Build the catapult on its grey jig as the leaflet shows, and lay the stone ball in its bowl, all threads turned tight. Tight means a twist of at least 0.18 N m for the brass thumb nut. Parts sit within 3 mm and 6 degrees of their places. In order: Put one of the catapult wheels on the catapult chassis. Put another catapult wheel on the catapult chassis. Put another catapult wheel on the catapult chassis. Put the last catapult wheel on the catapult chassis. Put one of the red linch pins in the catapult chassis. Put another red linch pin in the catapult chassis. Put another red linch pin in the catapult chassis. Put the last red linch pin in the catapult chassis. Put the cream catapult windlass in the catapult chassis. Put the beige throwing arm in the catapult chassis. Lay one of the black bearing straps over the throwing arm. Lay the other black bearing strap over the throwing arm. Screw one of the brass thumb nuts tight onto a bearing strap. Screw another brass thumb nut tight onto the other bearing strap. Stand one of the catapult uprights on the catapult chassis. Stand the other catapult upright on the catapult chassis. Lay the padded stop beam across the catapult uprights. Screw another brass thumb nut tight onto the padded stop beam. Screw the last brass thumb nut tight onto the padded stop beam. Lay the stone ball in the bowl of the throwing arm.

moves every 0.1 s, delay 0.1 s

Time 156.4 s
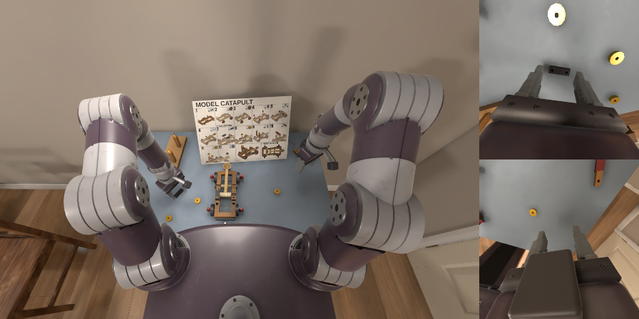C558 R562662347499600500584501555053e554549306 L431695335500600500442500418061e436570317 E500557

R503499500500501499500
hold
hold
L498503500
L497508501500499501500
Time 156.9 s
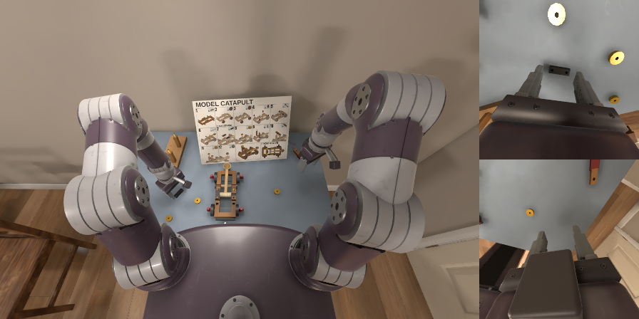C558 R564662348500600500585500553053e555550306 L431695335500600500442500418061e436570317 E500557

L497511501
L498513500
L499512499
L499509499
L500504499
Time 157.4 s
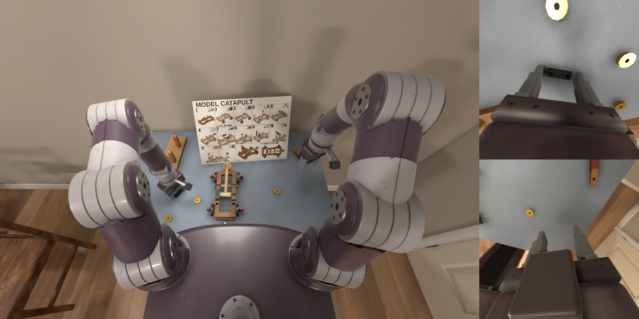C558 R564662348500600500585500553053e555550306 L430701335499600500443500418061e435575320 E500557

hold
hold
hold
L500499499500500500460
L500499499500500500460
L500499499500500500460
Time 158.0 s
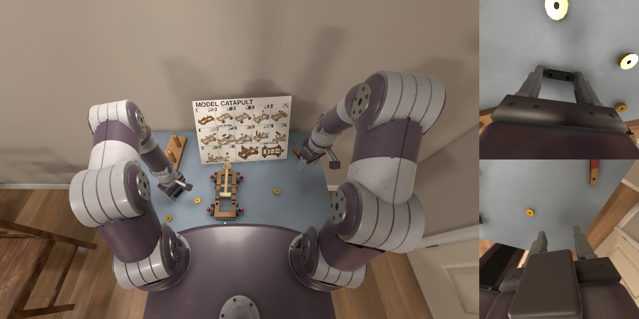C558 R564662348500600500585500553053e555550306 L430702335499600500443500418049e435576321 E500557

L500499499500500500490
L500499500500500500490
L500499500500500500490
hold
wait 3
L500494499
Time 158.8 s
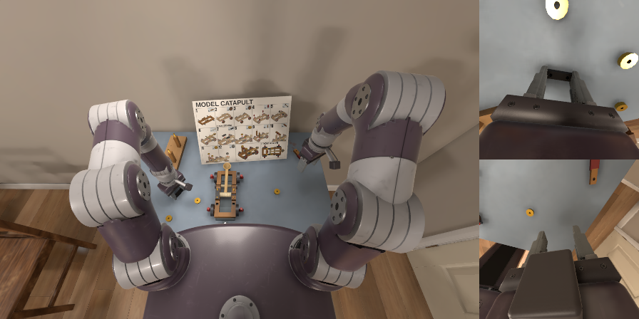C558 R564662348500600500585500553053e555550306 L430702335499600500443499418045e435576321 E500557

L500488499
L503482498500499500500
L508477498500497500500
L518471497500493500500
L529466496500489500500
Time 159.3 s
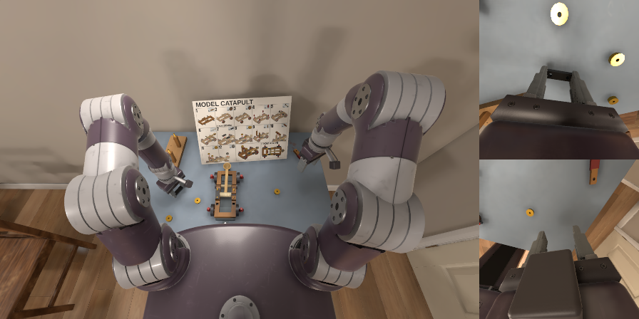C558 R564662348500600500585500553053e555550306 L433693335499600500446500416045e437570317 E500557

L539466495500487499500
L546470494500485499500
L550478494500485499500
L554486494499485499500
L555493494499486498500
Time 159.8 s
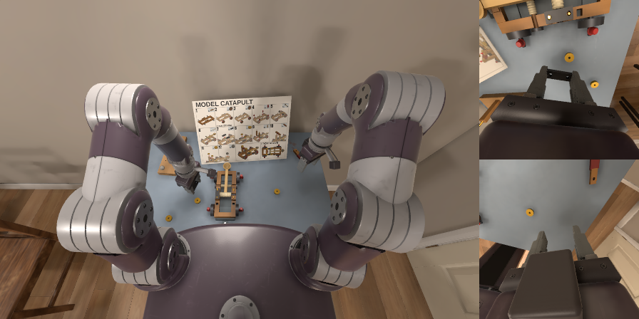C558 R564662348500600500585500553053e555550306 L455678333498600501469500405045e453556308 E500557

L556498493500486498500
L556500493500486498500
L555500494500487498500
L547504494500489499500
L537508495500491499500
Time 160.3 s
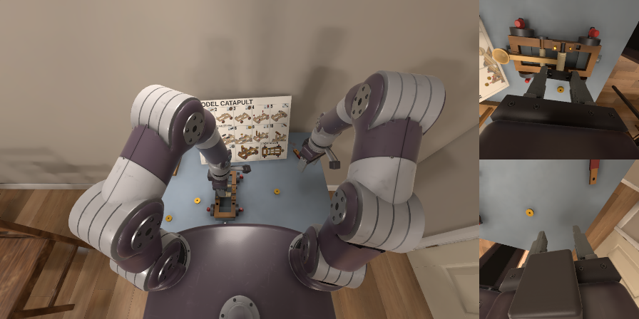C558 R563662348500600500585500553053e555550306 L485677330499600501494501400045e471556304 E500557

L521511497
L507511499500498498500
L501507499
L499503499
hold
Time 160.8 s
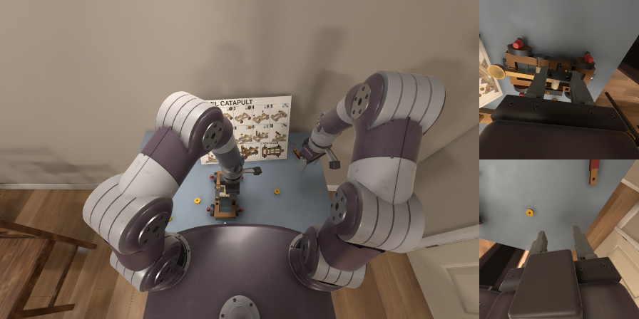C558 R564662348500600500585500553053e555550306 L493682329500600500501500400045e479560306 E500557

hold
L500501500
L499504500
L499505500
L499504500
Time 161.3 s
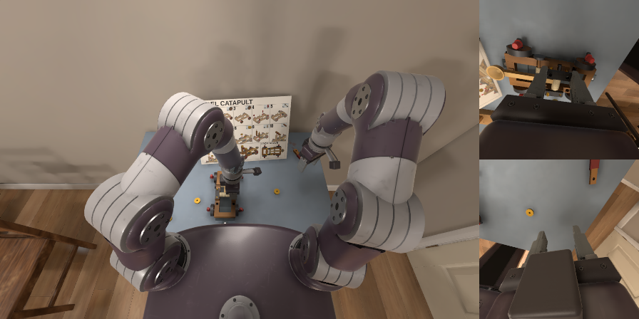C558 R563662348500600500585500553053e555550306 L493684330500600500501500400045e479561307 E500557

L499503499
L499504498
L499506499
L500507499501501500500
L500507499
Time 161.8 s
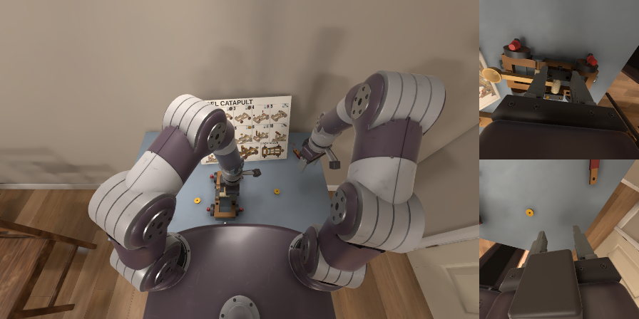C558 R563662348500600500585500553053e555550306 L492687330500600500501500400045e480563308 E500557

L499507499
L499504499
hold
hold
L499500499500500500510
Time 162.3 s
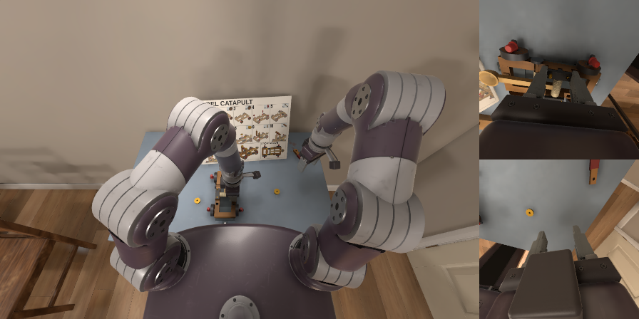C558 R563662348500600500585500553053e555550306 L492689329500600501500501400045e481566309 E500557

L499500499500500500508
hold
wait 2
L500499500
hold
hold
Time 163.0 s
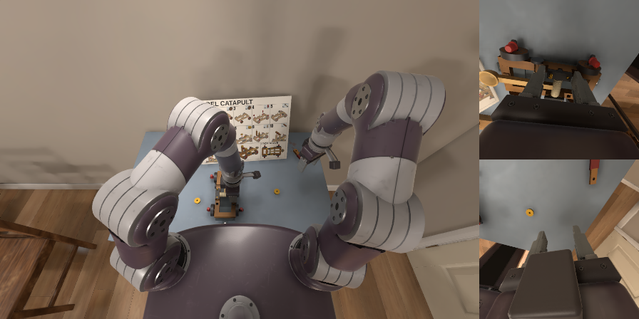C558 R563662348500600500585500553053e555550306 L493689330500600501500501400053e481566309 E500557

hold
L499495499
L499490499
L499485499
L498483498500499500488
L491482496500498500500
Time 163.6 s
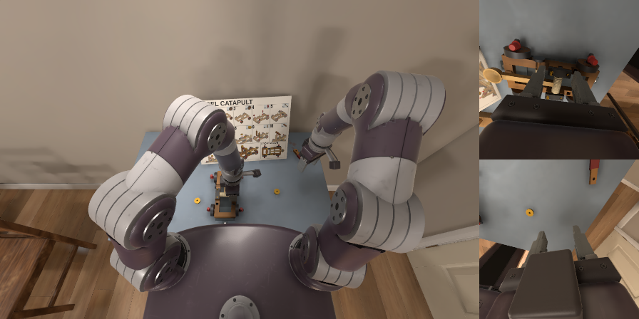C558 R563662348500600500585500553053e555550306 L492685330500600501500501400053e479563307 E500557

L480483495500497500500
L464487492499495500500
L451491489499493500500
L443494488500492500500
L441495487500492501500
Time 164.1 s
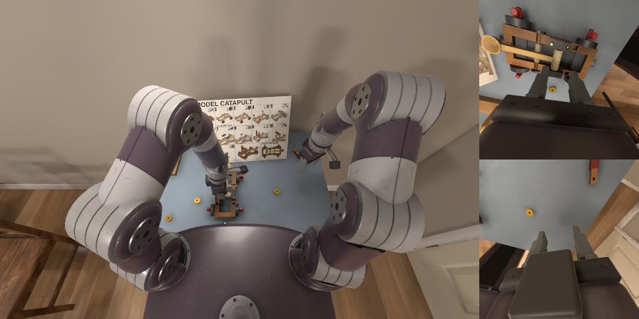C558 R563662348500600500585500553053e555550306 L478678327501600501508501400041e468555303 E500557

L441496486500492501500
L441498486499492501500
L441499487499492501500
L441500487500491501500
L441502486500491502500
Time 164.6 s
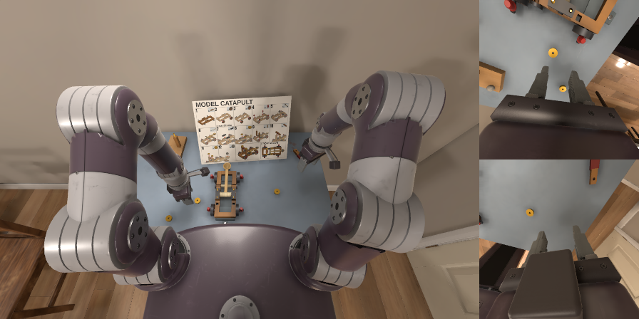C558 R564662348500600500585500553053e555550306 L447676320502600501522500403041e448552300 E500557

L441504486499492502500
L441508486499492502500
L441512487499491502500
L443516487499491501500
L446520488499492501500
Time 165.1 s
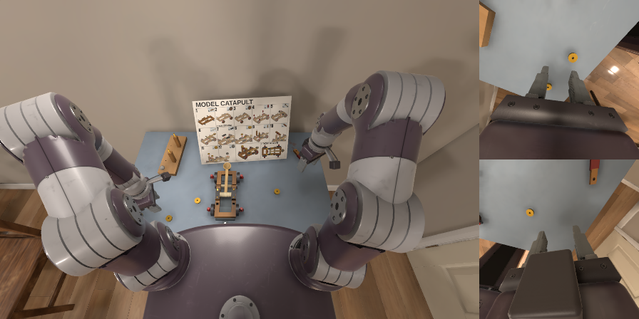C558 R564662348500600500585500553053e555550306 L416679313501600501538500407041e427555297 E500557

L454525489500493502500
L467527491500495502500
L481523495
L494516498
L500508498
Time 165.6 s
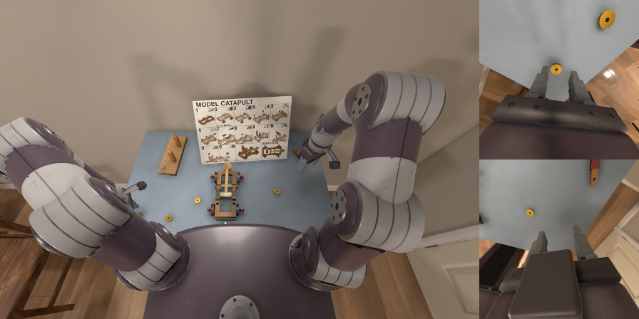C558 R564662348500600500585500553053e556550306 L395692309501600500547499412041e409567297 E500557

hold
hold
hold
L499504501500500501500
L498508502
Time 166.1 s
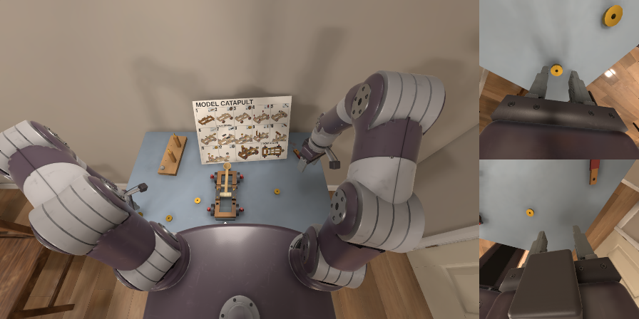C558 R564662348500600500585500553053e555550306 L395694308500600500547500412041e408569298 E500557

L498511501500500501500
L498512500
L499511500
L500508499
L501504499
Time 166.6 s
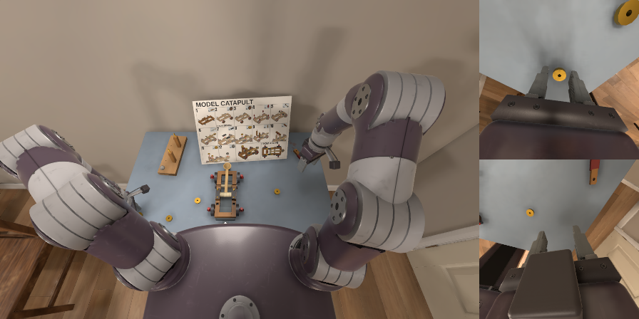C558 R564662348500600500585500553053e556550306 L394700309499600500547500412041e406575300 E500557

hold
hold
hold
L500499499500500500460
hold
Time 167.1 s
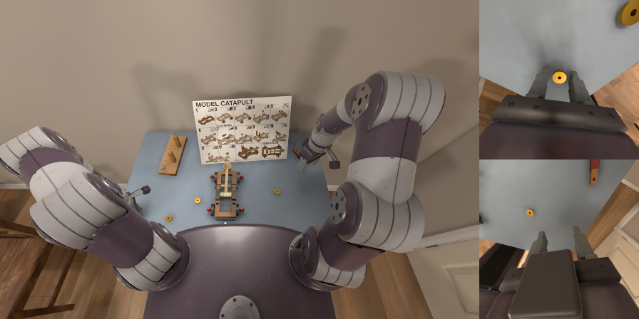C558 R564662348500600500585500553053e555550306 L394702309499600500547500412040e406576300 E500557

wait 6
L501499499
hold
L501498499
hold
hold
L501494499
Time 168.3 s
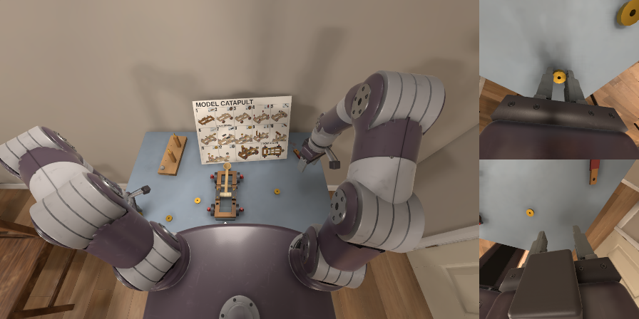C558 R564662348500600500585500553053e556550306 L394701309499600500547500412025e406576300 E500557

L502489499
L507485500
L515483503500499500500
L530485507500497500500
L544487511500495500500
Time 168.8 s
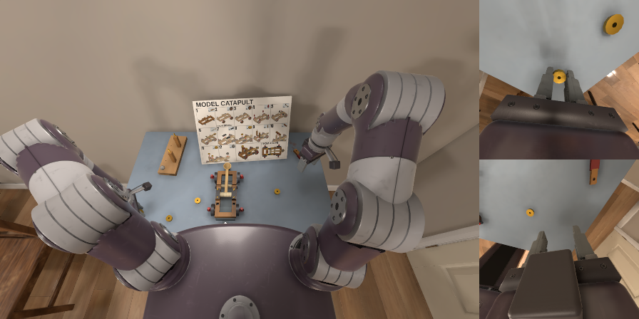C558 R564662348500600500585500553053e556550306 L399695311499600500548500412025e410570300 E500557

L552488513500495500500
L555488513501494499500
L556489513501494499500e540489510
L556489513500494499500e541490508
Re500499501 L557489514500494499500e543491504
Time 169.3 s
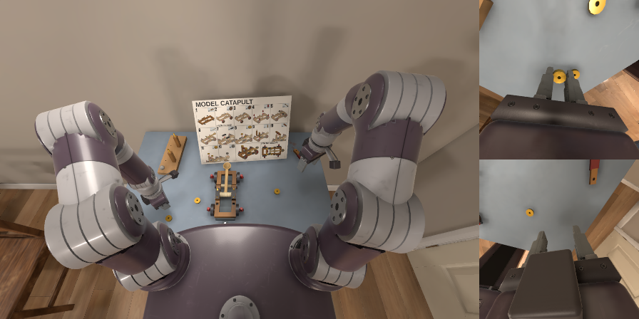C558 R564661348500600500585500553053e555549306 L426688319498600500557501418025e431563304 E500557

L558489514500494498500
L557489514500494498500
L556488514500494498500
L556488515501494498500
L554489514500495498500
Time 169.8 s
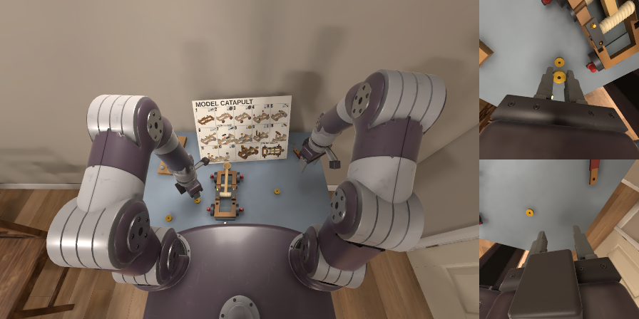C558 R564661348500600500585500553053e555549306 L456682327498600500566501425025e454559304 E500557

L549493512500495499500
L540498510500496499500
L523506506500497498500
L508510502
L501507500
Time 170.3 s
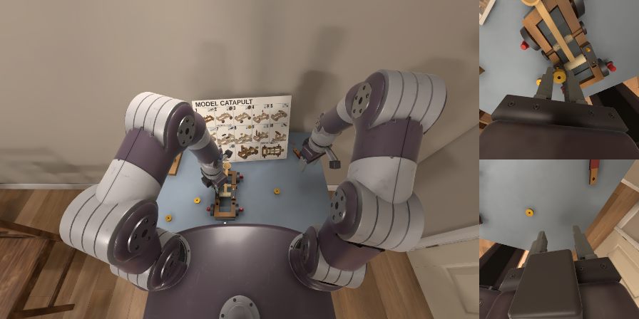C558 R563661348500600500585500553053e555549306 L476681333499600500571501430025e467560305 E500557

hold
hold
hold
L499500501
L498501502501500500500
L498502501
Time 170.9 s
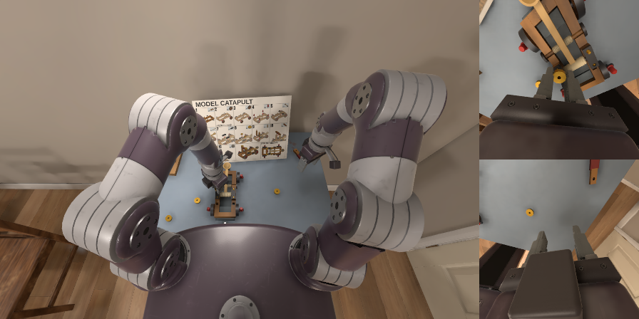C558 R563661348500600500585500553053e555549306 L476683333500600500571500430025e467561307 E500557

L499502500
L500503499
L500504499
L499504499
L499503499
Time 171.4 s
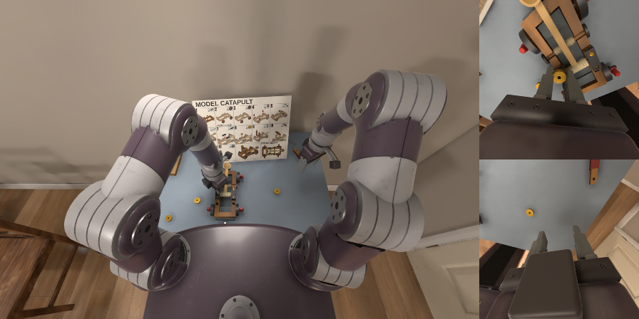C558 R564661348500600500585500553053e555549306 L476685334500600501571501430025e467563308 E500557

hold
hold
hold
hold
hold
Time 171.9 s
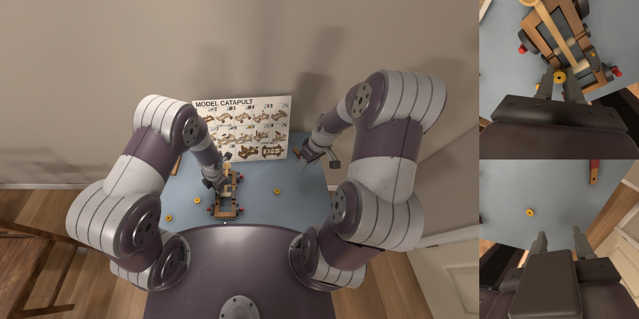C558 R564661348500600500585500553053e555549306 L475685334500600501571501430025e467563308 E500557

L500500499500519501500
L500501499500538501500
L500501499500549500500
L500501499500553500500
L500501499500554500500
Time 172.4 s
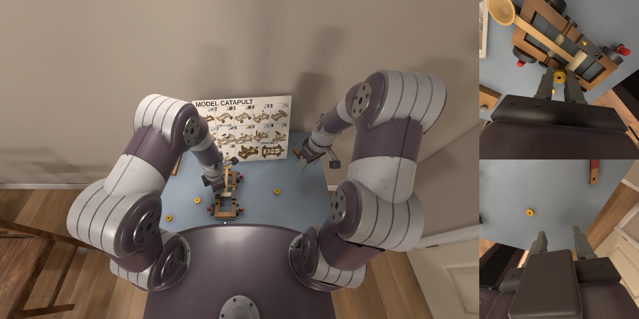C558 R564661348500600500585500553053e555549306 L476685334499600501532501405025e468563309 E500557

L500501499500555500500
L500501499500555500500
L500501499499556500500
L500501499499555500500
L499501499500555501500
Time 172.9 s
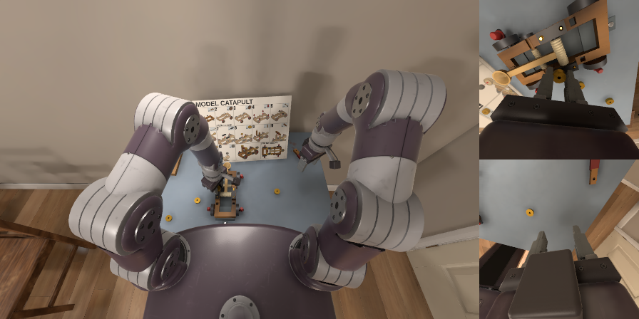C558 R564661348500600500585500553053e555549306 L476685334500600501437501423025e468563309 E500557

L499501500500555501500
L500501500499555501500
L500501500499555500500e500501500
L500501499500556500500
L499501499500555501500
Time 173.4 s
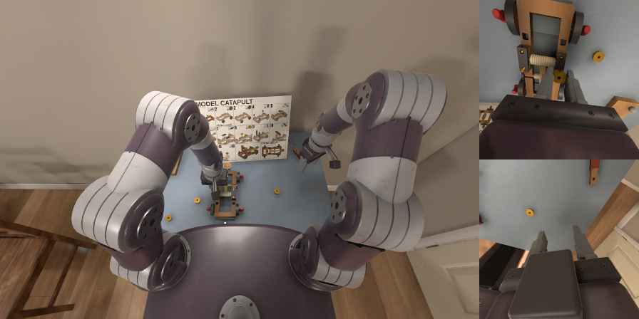C558 R564661348500600500585500553053e555549306 L476685334500600501401500514025e468562310 E500557

L499501499500555501500
L499501499500555500500
L500501499500555500500
L500501499500555501500
L500501499500555501500
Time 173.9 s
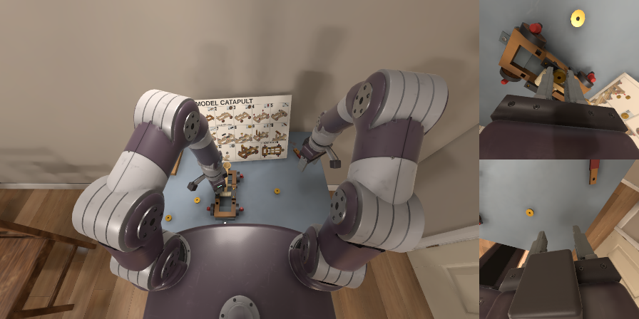C558 R564661348500600500585500553053e555549306 L475685334500600501460499592025e468562310 E500557

L500501499500555500500
L499501499500556500500
L499501499500555501500
L499501499500554501500
L499501499499554500500
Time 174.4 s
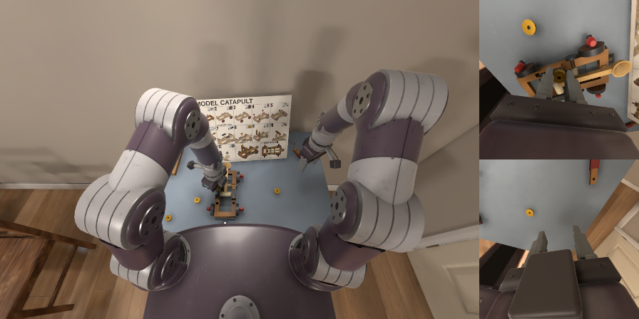C558 R563661348500600500585500553053e555549306 L475685334500600501558499581025e468562311 E500557

L499501499499554500500
L499501499500551501500
L499501499500545501500
L499501499500527500500
L499501499500510500500
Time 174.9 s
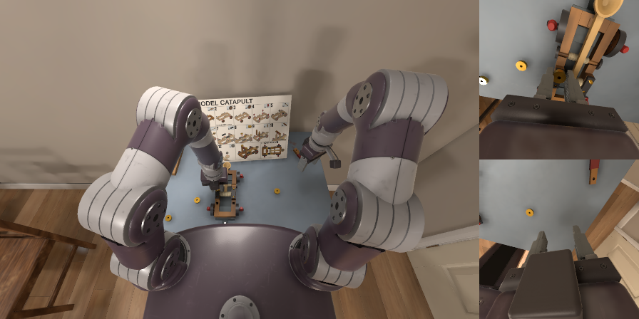C558 R563661348500600500585500553053e555549306 L475685334499600501600501501025e469561312 E500557

hold
hold
L499501499500500500510
L499501499500500500508
hold
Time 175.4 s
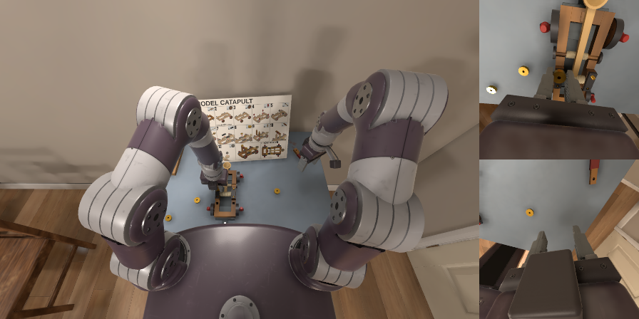C558 R563661348500600500585500553053e555549306 L475685334500600501600500493030e469561312 E500557

L500499499
L500499499500497500500
L500499499500481500500
L500499499500462500500
L499499499500450500500
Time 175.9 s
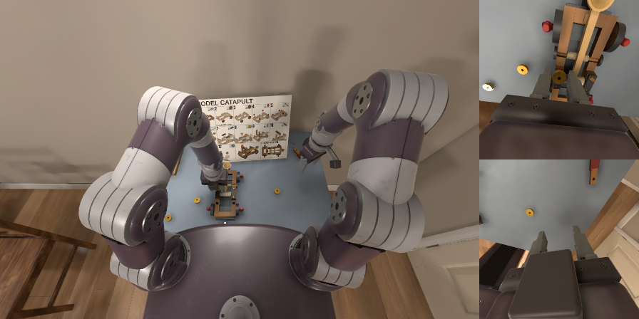C558 R563661348500600500585500553053e555549305 L475685334500600501600500504033e469562312 E500557

L499499499501444500500
L500499499501442500500
L500499499500442500500
L500499499500443500500
L499500500501442500500
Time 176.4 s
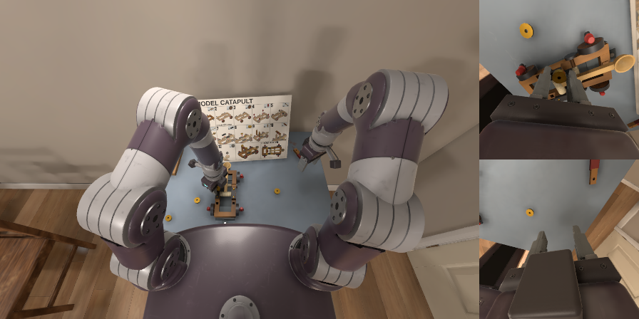C558 R564661348500600500585500553053e555549306 L475685333499600501548500588033e469562311 E500557

L499500499501442500500
L500499499501442500500
L500499499500442499500
Re500500501 L500499499500442499500e498502497
L499499499500442500500
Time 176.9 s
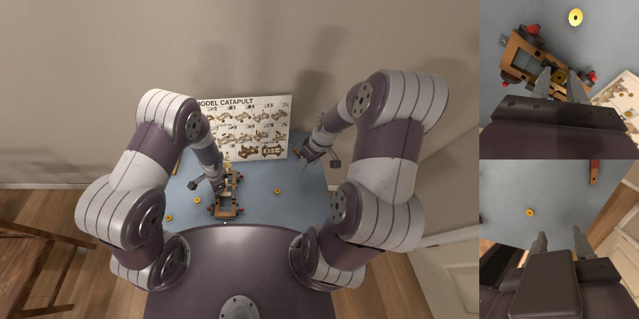C558 R563661348500600500585500553053e555549306 L476685334499600501445499584033e468562311 E500557

L499499499500442500500
L500499499501442500500
L500499499501442500500
L500500499501442499500
L499500499500442499500
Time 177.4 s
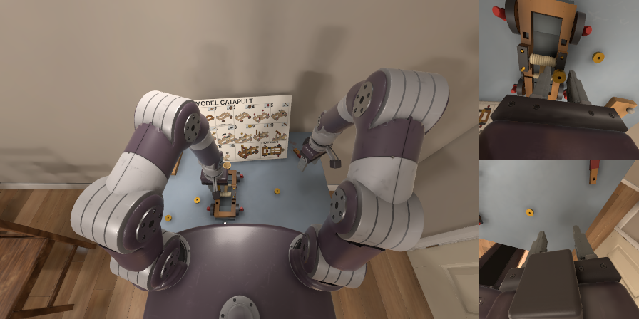C558 R564660348500600500585500553053e555548306 L476685334499600501400499490033e468562309 E500557

L499499499500442500500
L500499499501443500500
L500499499501442500500
L500499500501442499500
L500499500501443499500
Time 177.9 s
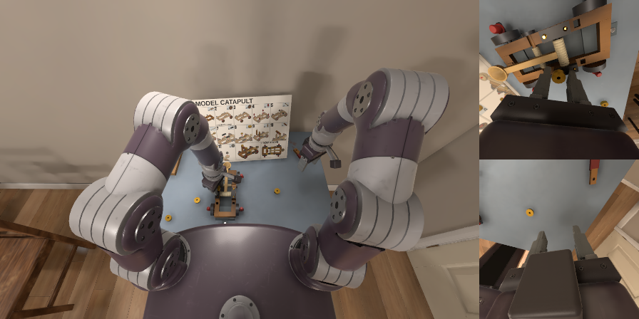C558 R563660348500600500585500553053e555548306 L475685333499600501463500407033e468562309 E500557

L499499499500443500500
L499499499500446500500
L500500499501453500500
L500500499501472500500
L500499499500491500467
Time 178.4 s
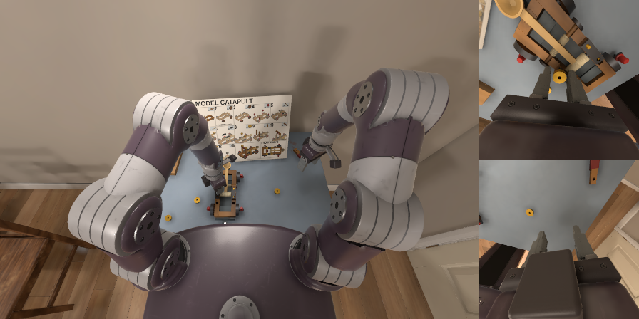C558 R564660348500600500585500553053e555549306 L475685334499600501559501419033e468562309 E500557

L499499499
L499500499500500500500
hold
L499500499500503500500
L499500499500520500500
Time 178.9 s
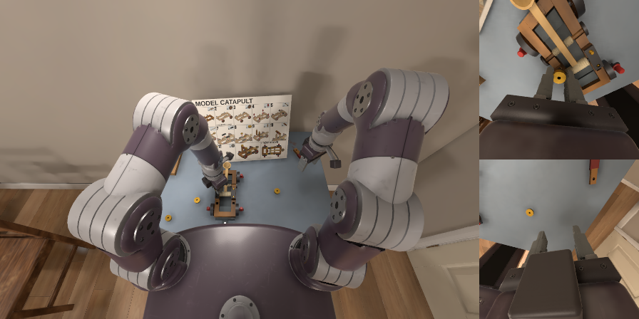C558 R563660348500600500585500553053e555549306 L475685334499600501565501424025e468562309 E500557

L499500499500539500500
L499500499500551500500
L499500499499555500500
L499500499499557500500
L499500499500558500500
